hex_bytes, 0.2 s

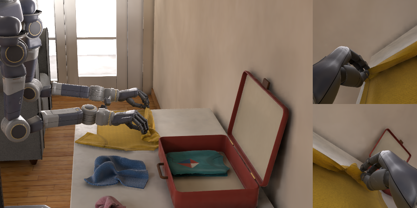R -35 820 1874, 70 71 -3, 71 -70 -4, 0, tips 17 51 120, 26 58 125, 4 54 124, -12 51 122, -27 53 109. L -37 827 2168, 70 71 9, -71 70 -9, 0, tips 15 -47 121, 20 -59 126, 4 -55 124, -13 -50 121, -27 -52 109. Base. Camera 858, 1 35 94, 100 -2 0

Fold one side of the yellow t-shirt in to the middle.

7F67CF7CF851808808FFF800800800800800800800800800800800800800800800800800800800800800FFF800800800800800800800800800800800800800800800800800800
